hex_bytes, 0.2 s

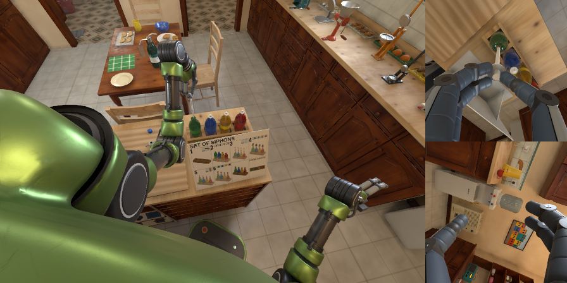R 605 634 165, 94 24 25, 12 -90 41, 80, tips 0 -49 146, 12 48 147, -12 48 147. L -109 544 614, -2 100 -3, 54 4 84, 9, tips 0 13 145, 12 -13 147, -12 -12 147. Base. Camera 934, 0 85 53, 100 0 0

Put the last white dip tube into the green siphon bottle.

8008008008008008005E28008008008008008008008008007FD80B87D800800800FFF800800800800800800800800800800800800
